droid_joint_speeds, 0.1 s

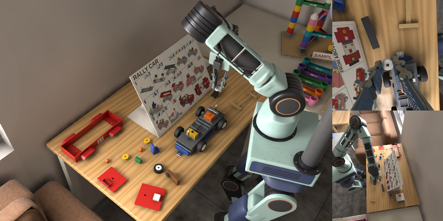R joints -8 51 -71 130 67 53 1, 263 -278 140, 0 -1 -100, -94 33 -1, 22. Torso joints 407. Base. Camera 192 845 1138, 18 -66 -73, -96 -28 1

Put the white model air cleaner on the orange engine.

[-0.87, -0.13, -0.23, 0.48, 0.08, -0.11, 0.47, 0.88, 0.005, 0.000, 0.000, 0.00]
